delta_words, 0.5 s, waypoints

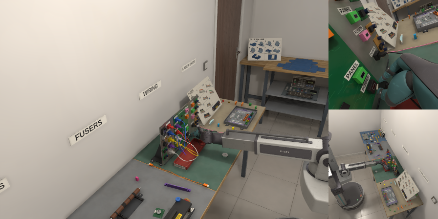R 133 1042 1532, -75 48 46, 57 13 81, 0, tips 10 36 122, 18 60 122, 7 33 70, -8 29 64, -17 31 57. Base. Camera 1964, -3 47 88, 100 6 0

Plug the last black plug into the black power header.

R right 19 up 2 near 9 tipnear 1 cw 2 tipright 10 open 1t506508498i499493498m500500505r499500501l501500503 B500500500
